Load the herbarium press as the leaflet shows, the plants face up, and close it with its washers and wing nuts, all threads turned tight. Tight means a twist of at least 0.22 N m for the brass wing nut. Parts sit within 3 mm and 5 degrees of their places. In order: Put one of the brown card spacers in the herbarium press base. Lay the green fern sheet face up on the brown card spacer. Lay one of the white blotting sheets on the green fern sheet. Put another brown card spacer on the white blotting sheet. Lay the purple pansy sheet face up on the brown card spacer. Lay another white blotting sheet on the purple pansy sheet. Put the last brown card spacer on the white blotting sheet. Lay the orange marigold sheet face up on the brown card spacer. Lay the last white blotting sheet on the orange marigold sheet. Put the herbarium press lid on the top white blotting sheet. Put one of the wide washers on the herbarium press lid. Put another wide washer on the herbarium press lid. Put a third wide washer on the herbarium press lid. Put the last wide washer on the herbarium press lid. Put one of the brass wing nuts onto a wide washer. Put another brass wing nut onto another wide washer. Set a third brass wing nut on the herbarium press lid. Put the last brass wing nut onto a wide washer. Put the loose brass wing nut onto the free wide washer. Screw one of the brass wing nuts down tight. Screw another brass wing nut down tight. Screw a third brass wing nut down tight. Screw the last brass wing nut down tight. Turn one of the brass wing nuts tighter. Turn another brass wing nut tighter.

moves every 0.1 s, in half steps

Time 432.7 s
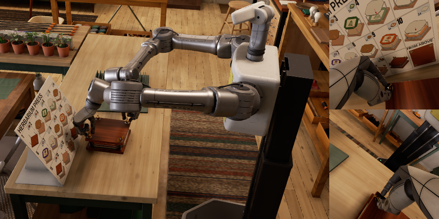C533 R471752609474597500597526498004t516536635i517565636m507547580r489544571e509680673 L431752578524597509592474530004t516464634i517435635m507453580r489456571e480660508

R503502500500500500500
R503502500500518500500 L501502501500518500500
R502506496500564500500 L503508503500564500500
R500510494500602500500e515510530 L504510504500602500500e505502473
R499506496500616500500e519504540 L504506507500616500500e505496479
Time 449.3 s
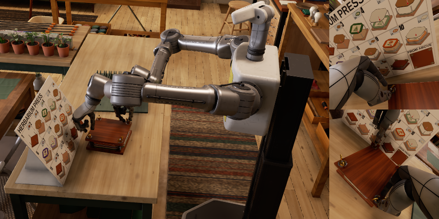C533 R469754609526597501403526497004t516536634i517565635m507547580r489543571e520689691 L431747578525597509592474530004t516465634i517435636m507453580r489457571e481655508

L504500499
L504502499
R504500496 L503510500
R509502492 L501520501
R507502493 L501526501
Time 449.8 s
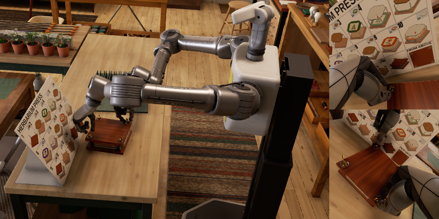C533 R470754608526597501403526497004t516536634i517565635m507547580r489543571e520689690 L431749578525597508592474530004t516465634i517435636m507453580r489457571e480656509

L501528499500502500500
L501522501500536500500e499510499
L503514506500582500500e503502480
R503500500500514500500 L503506506501600501500e505500473
R503500500500536500500 L503502503501596501500
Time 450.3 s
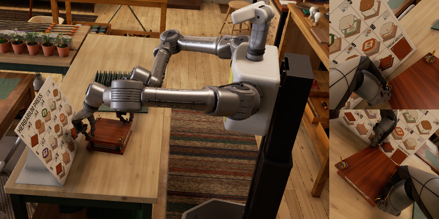C533 R470754608526597498403526505004t516536634i517565635m507547580r489543571e519690690 L431754579525597493593474475005t516465634i517434636m507453580r489457571e481658506

R503502503500556500500 L503500503501584501500
R504502504500568500500 L504500504503574500500
R503502503501552501500 L504500502503550500500t500499500
R500502500503524500500t500499500i500501500 L503500500501520501500e498496507
Rt500505499i500497499m500500499 L503500500500506500500
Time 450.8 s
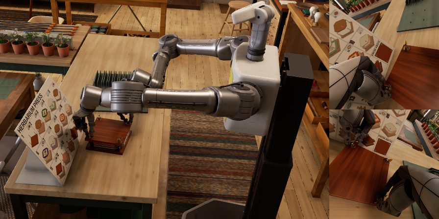C533 R470754608523597489413526543006t516534634i517565635m507547580r489543571e518694685 L431754579519597483573475436006t516465635i516431636m507453580r489457571e481658503

R503500500500500500500t501511497i501492498m500500497r500500497 Lt500499500i500505499
Rt502517495i502487496m500500496 Li501505499
Rt502518494i503485495r500500497 Lt500498500i501506499
R501502501500504500500t503527489i504477490m500500497r500500497 L503502500500506500500t500497499
R501500501500510500500t503530487i504475488m500500497r500500497 L503502500500510500500t501490497i502513496m500500498r500500498
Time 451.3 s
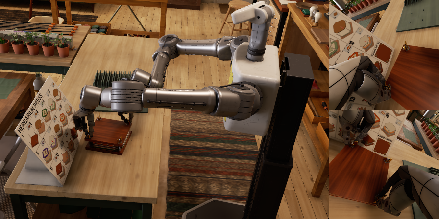C533 R471754608523597488413526543000t516537633i520560634m507547576r489543567e518694685 L430753579519597483572475435006t516464635i516431636m507453580r489457571e481657503

R501500501500510500500t503528488i502477489m500500497r500500497 L506502500501510499500t502483495i504520494m500500496r500500497
Rt502525490m500500497r500501497 Lt502483494r500500497
R500498500t502523491i501481491m500500497r500501497 Lt501484494i503519493m500500497r500500497
Rt502521492i501483492m500500497r500501497 Lt501486495i503518494m500500497r500500497
Rt501517494i501486494m500500497 Lt501488496i503516494m500500497r500500497
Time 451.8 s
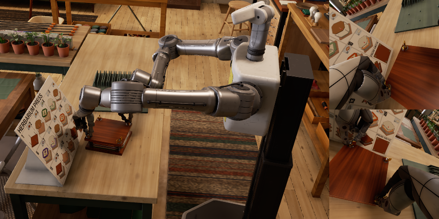C533 R471754608523597487415526546000t517539633i519557633m507547570r489545562e518695685 L430754579518597483569475432002t517461634i516433636m507453575r489456566e481658503

Rt501516495i502488495m500501497r500501498 L504500502t501487496i503517494m500500497r500499497
Rt500513496i500492497 Lt501487496m500500497r500499497
Rt500512496i500494497r500502499 L504500502499504499500t501484495i503520493m500500497r500499497
R501502501500520500500t500510497i500496498e493496490 L506500500499520499500t501484494m500500497r500499497
R503502503500540500500t499509497i500497499 L507500502500538500500t501484494m500500497
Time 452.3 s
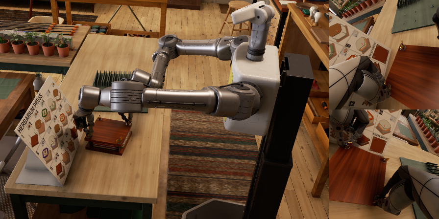C533 R471754608522597486418526551000t517538634i518557633m507548568r489547560e517694685 L431754579518597481565474429002t517461634i516433636m507452571r489455562e481658503

R501502501503534500500t499509497 L506500503500532500500t501484495m500499497r500499499
Rt499511496 L504500502500516500500t501486495r500499499
R501502499t499511496i500499499 Lt501486495
R501502499500502500500t499511496 Lt501487495i503518494
Rt499513496i500497499 L506500500t501488496i503517494
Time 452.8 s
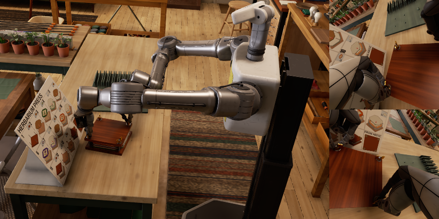C533 R471754608519597483426526562000t516537633i519557633m507548568r489547560e517695683 L431754579514597479554475420000t517459633i517434636m507451568r489454560e481659503

R503502500500520500500t500517494i501493497e493496490 L506500500500518500500t501489497i503516495
R503502500500540500500t500521492i501488495e486484483 L507500502500538500500t501490497
R503502500501534499500t500521492i501490495e486476486 L507500502500534500500t500490497
Rt502520493i501489495 Lt500492497i502515495
Rt502519493i501490495 Lt500493498i502514496
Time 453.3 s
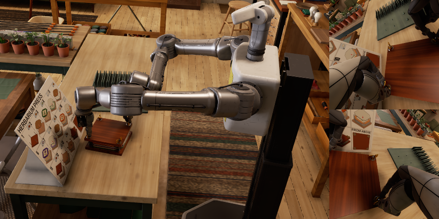C533 R471754608516597480439526575000t516537634i519556633m507548568r489547560e515692681 L431754579509597477538475411001t517459634i516433636m507451568r489454560e481660503

Rt502518494i501491496 Lt500494498i502512497
Rt501517494i500492496 L506500500500504497500t500495498i502511497
R499502499500504500500t501517495i500492497 L507502502500520497500t500496499m500500501r500500501
Rt501516495 L507502502499540499500t500497499i502510497m500500502r500500502
Rt502517495i501493497 L510500502499534499500t500496499r500501502
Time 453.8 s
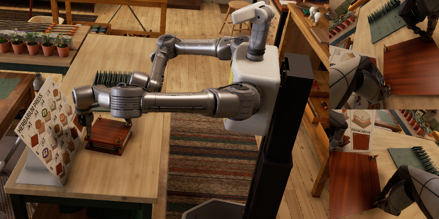C533 R471754608516597479439526575000t516536634i519556633m507548568r489547560e515692681 L430753579506597475525475407002t517460634i516431636m507452569r489454561e480663504

R500502500t501516495i500495498 Lt500496499i502512497m500501502
Rt501515495i500497498 Lt500494498i502515496
Rt501513496 L508502503500506497500t500494498m500500499r500499499
Rt501513496i500497499 Lt500494498
Rt501515495i500495498 Lt500495498m500499498
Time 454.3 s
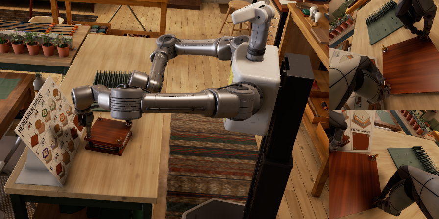C533 R471754608516596479439526575000t516536634i519556632m507548568r489547560e515692681 L430753579505597476521475405002t517459634i516429637m507452569r489454561e480663503

Rt501515496i501494498 L508502503499504499500t500495498i503516496r500500499
R497502500503482500500t500506498i500498499 L507502502499486499500t500497499i502514497m500500501r500501501e500488508
R496502498501458501500t500499500i500501500 L506502500499462499500t500501500i502509498m500500502r500502505
R496502498500446500500 L506502500499450499500t499504501i501505499m499503508r500503508
R499502499500442500500 L504502499500448497500t499505501i501503499m499501509r500502508
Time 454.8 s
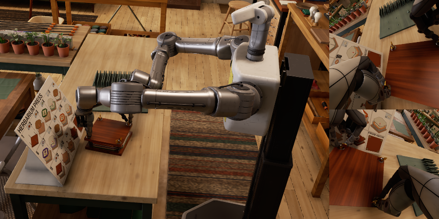C533 R470754608521597485422526557002t516534634i518556632m507548568r489547560e516690683 L431754579511597477544475414002t517461634i516432636m507453572r489456566e481659504

R502494496500422500500t500502500 L503502497501462499500t499505501i500503499
R503484494499398501500e515462536 L503502497500484500500t500502500m500499504r500500503
R503478494499384501500e515452536 L504500499i500504499
R504476493499380501500i500502501m500500502r500499502e515448533 Lm500500502
R504478493497382500500i499505502m500497504r500498506e509452521 Li501505499
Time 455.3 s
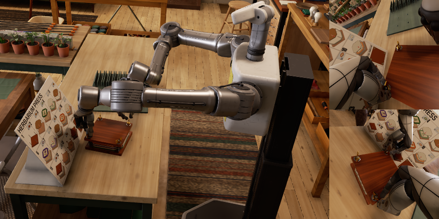C533 R471750608524597508408526471001t516536634i518557633m507548568r489547561e519681692 L431754579516597480558474422005t516464634i516432636m507453580r489457572e481658504

R506482494499382499500i499507502m500499507r500497507
R506488494499380499500m500500504r500498507
R509494495497380500500i499504501m500500503r500499505 Li501506498
R509498495497382500500m500500502
R509500497499382501500m499500502r500500502
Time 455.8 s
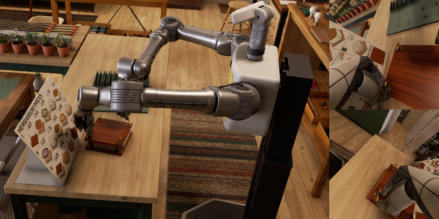C533 R471747607500597526496526404004t516536634i517565635m507547576r489543570e518672690 L431754579516597480558474422004t516464634i517434635m507453580r489457572e481658504

R510500499500380500500m499500502
R511500500500380497500m500500502 Li500505499
R510500502500382497500m500500502e472510447
R508500503501382499500m500500502e473506446
R507500504500380500500m500500502e476500448
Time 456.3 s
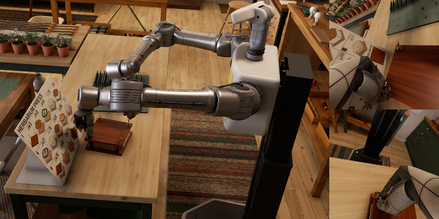C533 R471747608477597512585526455004t516536634i517565635m507547579r489543571e511675679 L431754579516597480558474422004t516464634i517435636m507453580r489457572e481658504

R507500504501384499500m500500502e479498451
R506500503501422499500e487496469
R503500500501468499500
R503500500
hold
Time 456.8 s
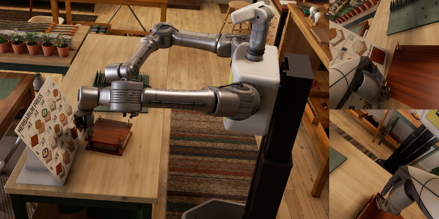C533 R472747608475597500597525498004t516536634i517565635m507547580r489543571e509674673 L431754579516597480558474422004t516464634i517435635m507453580r489457572e481658504

hold
hold
R506512492 L501500499i500504499
R507524485 L499500499
R507530487
R504528496501508501500 L501500499500498500500i500503499
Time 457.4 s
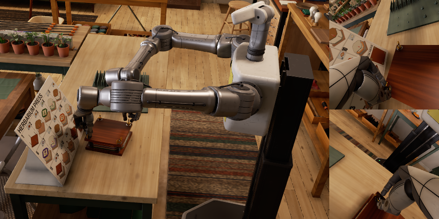C533 R472752605475597501597525497004t516536634i517565635m507547580r489543571e508677671 L430754579516597480558474422004t516464634i517436635m507453580r489457572e481658504

R503520497500550503500
R500510494499592501500 L501500499500502500500i500502499
R499504496499602499500e513504531 L503500500499520501500
R499502499499596499500 L504502502499540501500
R497500497499588501500 L506502500500560500500i500502499
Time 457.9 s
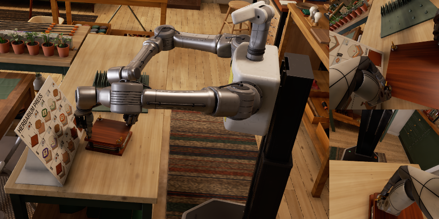C533 R472754605481597518571526435004t516536634i517566636m507547580r489543571e511679678 L430754579512597477546474415004t516465634i517436635m507453580r489457572e481659504

R499500496499580501500e516492534 L507500502500572500500
R500500500499550501500 L506500500500550500500i500502499
Lt500499500i500504499e498510507
Lt500496499i501510498m500500499r500500499
Lt500492497i502515496m500500496r500500497
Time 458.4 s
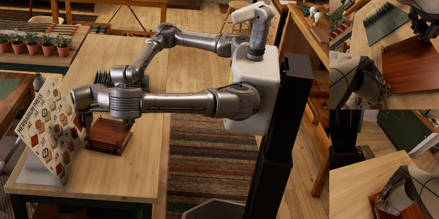C533 R472754605489597523542526413006t516535635i517567636m507547580r489543571e513678682 L430753579503597475516475405005t517461634i516428636m507453580r489457571e480663504

Rt500502500 Lt501489496i503519495
R500500503500504500500 L504502502499510499500t502480492i505527490m500500497r500500497
R499500501500510500500t501511497i501489497m500500498r500500499 L507502502499514499500t503472487i507536484m500500497r500500497
R499502501499510501500t502519493i503480493m500500496r500500497 L507502502499514499500t503471487i507537484m500500497r500500497
Rt502523491i503476491 Lt503472487m500500497r500500497
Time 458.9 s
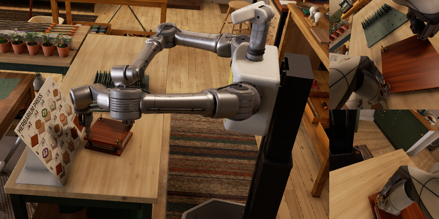C533 R472754604490597523538525411003t516537634i518566636m507547578r489544570e514678683 L430753579502597476513476404002t517458633i516428636m507452575r489457566e480664504

Rt502521493i502478492m500500497r500500497 Lt503473487m500500497r500499497
R500500503501502501500t502520493m500500497r500500497 Lt503474488m500500497r500499497
R498500504t502520493i503479492m500500497r500500497 Lt503476489i507535486m500500497r500499497
Rt502519494i503481493m500500497r500500497 Lt502478490i506534487m500500497
R498500504500516503500t502518494i503482494m500500497r500501497 L507504499496494496500t502479491i506533488m500500497r500499498
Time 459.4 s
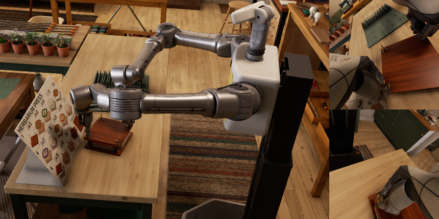C533 R472754604491597523537525411002t516538634i519565636m507547573r489544565e514678683 L430753579502597476514476404001t517458633i516428636m507452570r489455562e480664504

R497500503501538501500t501516495i501483494m500500497r500501497 L507504499496472496500t502480491i506532488m500499498e500484511
R498500504501538501500t501515495m500500497r500501497 L507502499497472497500t502481492i506531489r500498499
R498500504500520503500t502515495i500484495m500501497r500501498 L506502497499488499500t501482493i505528490
Rt501515495i500486495 Lt501483493i504527490
Rt501514496m500501498r500502499 Lt501484493i503527490
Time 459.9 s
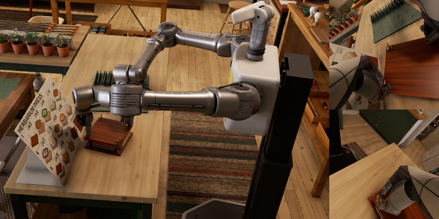C533 R472754604495597525520525405005t516536635i519565636m507548568r489545561e515678685 L430753579507597477529476407000t518457633i516431636m507451568r489453560e480661504

Rt501513496i499488496m500501499 Lt501486494i504525491
R498500504501510501500t502513496i500488496 Lt501486495i504524492
R498500504501526501500t502514496i500487496 Lt501486495
R497500506500532503500t502515496 L506502497t500486495
R498500504500522503500t501515496 Lt500487495i504523492
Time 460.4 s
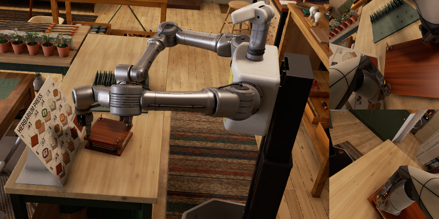C533 R472754604499597525508525404006t516535635i520565636m507549568r489547560e515678686 L430753579507597476528475407000t517457633i516430636m507451568r489453560e480661504

Rt501515496 Lt500488495
Rt502514496 Lt500489496i504522493
Rt502513496i499489496 Lt500489495
R498500504500510503500t501512497i498490497 Lt500488495
R498500504500522503500t501512497 Lt500488495
R498500504500526503500t501512497 Lt500486495i504524492
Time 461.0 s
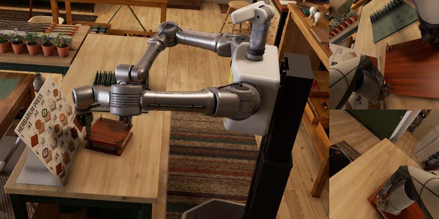C533 R472754604501597525501525403006t516535635i520565636m507549568r489547560e516678687 L430753579507597476528475407000t517457633i516430636m507451568r489453560e480661504

R497502506501518501500t501512497 Lt500486494
Rt501511497i499491497 Lt500486494
R498500504t501510497i498492497m500500501r500499501 Lt500486495
Ri498493498m500499502 Lt500486494i504525491
R497500506500510503500t501511497i498492497m500499502r500499502 Lt500486494
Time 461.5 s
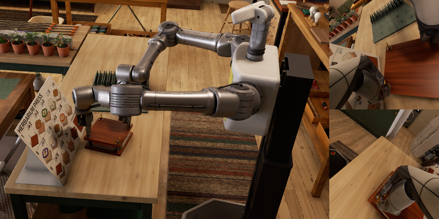C533 R472754604502597525496525403007t516534635i519565636m507548569r489546561e516678687 L430753579507597476528475407000t517457633i516431636m507451568r489453560e480661504

R497500506501518504500t501513497i499490497 Lt500486494
R497500506501522504500t501514496i499488496r499500500 Lt500485494
Rt502515496m500501499r500501499 Lt501484494i504526491
Rt501515496r500501498 Lt501484494i505526491
Rt502515496m500501498 Lt501484494
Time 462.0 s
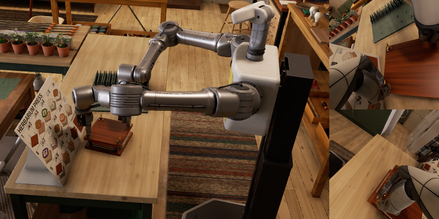C533 R472754604504597525488525404007t516534635i520565636m507549569r489547561e517678688 L430753579507597476528475407000t517457633i516431636m507451568r489453560e480661504

Rt502514496i499489496 Lt501485494i504525491
R498500504501510501500t502514496 Lt501486495i504524492
R497500506501520501500t502514497i499489497 Lt501487495i504523492
R497500506500522503500t502515496i499488496 Lt501488495
R498500504501516504500t502516496 Lt501488496i504522493
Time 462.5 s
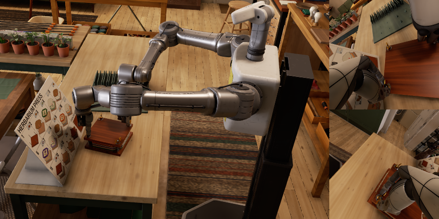C533 R472754604506597524481525405007t516534635i521565636m507549568r489547560e517678688 L430753579507597476528475407000t517457633i516430636m507451568r489453560e480661504

Rt502514496i498490497 Lt501489496
Rt501512497i497492498m500500501 Lt501489496
Rt501511497i497493498m500499502r500499501 Lt500489495
R500502506500512503500t501509498i496494498m500499503r500499502 Lt500490496i503521494
R498502507500520503500t501508498i496495498m500499504r500499504 Lt500490496
R497500506503524503500t501508498i496496498m500499504r500499504 Lt500488496i504522493
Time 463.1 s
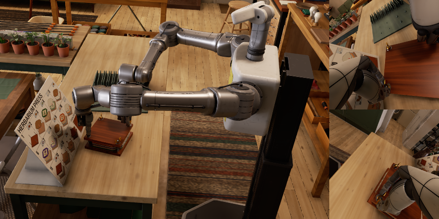C533 R472754604507597524478525406008t515532636i521565636m507548571r489546563e517679689 L430753579507597476528475407000t517457633i516430636m507451568r489453560e480661504

R497500506503520503500t501508498i496496499m500499504r500499504 Lt500489496
Rm500500503r500499503 Lt500490496i504521493
Rt501511497i496493498 Lt500492497i504520494
Rt502510498i496494498m500501500r500500499 Lt499492497i503519494
R498502507501508504500t501509498i497495498m500500499r500500499 L504504496499496499500t500495498i502512497
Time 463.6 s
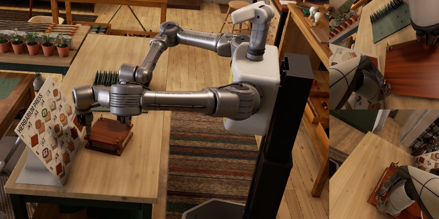C533 R472754604508597524475525407008t515532636i522564636m507548575r489544566e517679689 L430753580507597477529476407000t517457633i516430636m507451568r489453560e480661504

R498502507501498504500t501506498i497498498m500500501r500500501 L504504496499486499500t500499500i500502500
R500500506503488503500t500501499i496503499m500499504r500499504 L503502494499476499500t500501500i500499500
R500498506503480503500t500498499i496505500m500500506r500499505e494484494 L502500496499472499500
R500494503501478504500t500497499i496505500m500500504 L502498496497472500500e501484507
R500486503501480504500t499496500i496506500 L500490497499474501500t500502500i500500499
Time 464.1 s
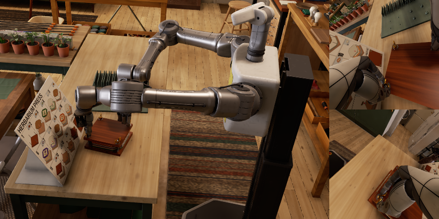C533 R472753605502597525493525403012t515531634i519570636m507547580r489543571e516677688 L430753579513597478548474416002t517458633i516427637m507451568r489453560e481658504

R501480501501482501500 L501482499500478500500t500504500i500497499
R503476500501486501500t500499500i497501499 L504478499500482500500t499508501i500498499m500499503r500502504
R500470500500488500500t500501500i496500499 L503470497500486500500t498508501i500500499m500501507r500503507
R497464506500488500500i497499500 L504464493500488500500t499507501i500503500m500502508r500503507
R490452515500482500500i499498500 L509450483500484500500i500503500m500501506r500501506e512460486
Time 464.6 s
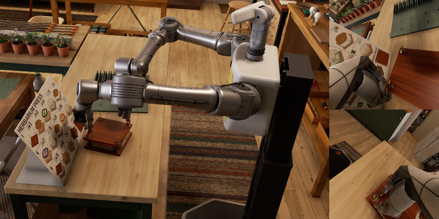C533 R471746605499597525505525403014t515530634i516573635m507547580r489543571e516672687 L430746578516597480560475424011t516467634i516426635m507453574r489456567e482652502

R478430526500470500500i500498500 L516426468500472500500i500503500r500500504e520442472
R465418536500454500500 L527412458500458500500t500501500m500500502e531432460
R452420537501438501500i500499500 L539416454500444500500m499500502e536432457
R444438534503426500500 L549438456499434499500m499500502r500500501
R440470527501416499500 L560470468499428499500m500500502
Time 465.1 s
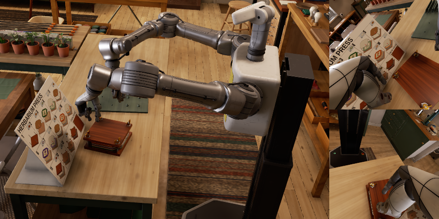C533 R458726615485597521555526421012t515531634i516571636m507547580r489543571e513665682 L440724567523597491589475463012t515469634i516429635m506453579r489457571e491635491

R436504517501412499500 L567506483499428499500
R438538507503414500500 L574540499499432499500
R442562497501418501500e463534392 L576566510499436499500e479516533
R451578492501426501500 L575580517499444499500
R462574489503440503500 L563578520499454499500
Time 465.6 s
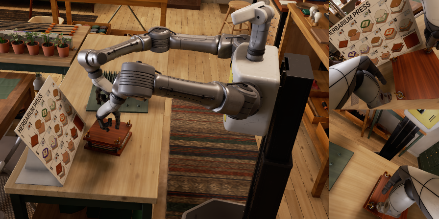C533 R442737614476597505594525474012t515531634i516571636m507547580r489543571e504673657 L458736568525597505596475515012t515469634i516429635m507453580r489457571e489637494

R475560491503458503500 L546562517499468499500
R486540494503474503500 L531540512499480499500
R496518498503488503500 L515518507
R503506500 L507504504500498500500
hold
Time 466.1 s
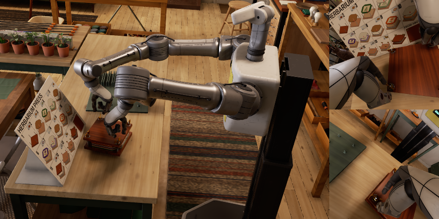C533 R438746612474597501597526496012t515531634i516571636m507547580r489543571e503679647 L464746571524597509591474531012t515469634i516429635m507453580r489457571e485643499

R504502502
hold
hold
L500502500
R506500503
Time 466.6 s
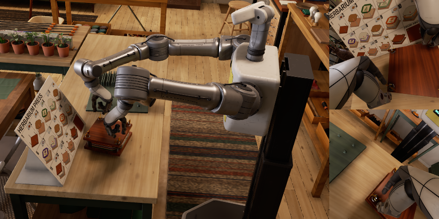C533 R438746612474597501597526496012t515531634i516571636m507547580r489543571e503679647 L464746571525597509591474531012t515469634i516429635m507453580r489457571e485643499

hold
hold
R505514509t500501500i500498500 L496506501
R507526513t501505500i501495500 L490508501t500497500i500504500
R505530511t501506499i501494499 L493506501i500505500
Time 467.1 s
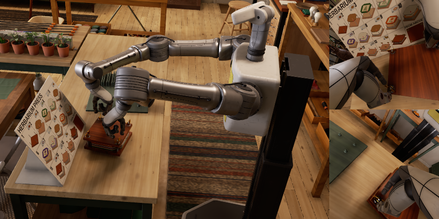C533 R438749614474597501596526496010t516532634i516569636m507547580r489543571e503680648 L463747571525597509591474531011t515468634i516430635m507453580r489457571e485644499

R506526506500502500500t502518495i503483495m500500497r500500498 L499504501500508500500t500497500i500505500
R506518500500512500500t500501500i500499500m499500500r500500501 L503508503500546500500t500498500i501504499e503502489
R504508499500530500500t500506498i501494498m500500499r500500499 L503514506501586501500t501488497i502513496m500500498r500500498e508500473
R504508496500562500500t500506498i501495498m500500497r500500497e501500504 L504518507501604501500t500499500i500500501m500500501r500500501e508504470
R502508496500592500500t499496501i499505501m500500501r500500501e504500524 L504520507501608501500t500496499i500503499m499500500r500500499e506502478
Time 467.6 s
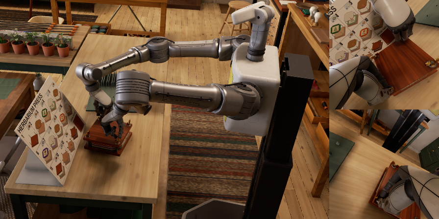C533 R439753614476597511589526463000t517540633i518560634m507547577r489543569e503683649 L463750571525597492592474471000t517461633i517439635m507453580r489457571e486645495

R500506497499606501500t499495502i498507503r500500502e507502543 L504520507501610501500t499505502i499494502m500500501r500500501e506492492
R499506499499608501500t499494502i498507503 L505520509500608500500e501484510
R496506498497602500500t500498501i498508503 L506514506501602499500e499476523
R494508500497596500500i498509502 L507510504501598499500
R493508501499582501500i497509502 L504506502503582500500i500499500e503428591
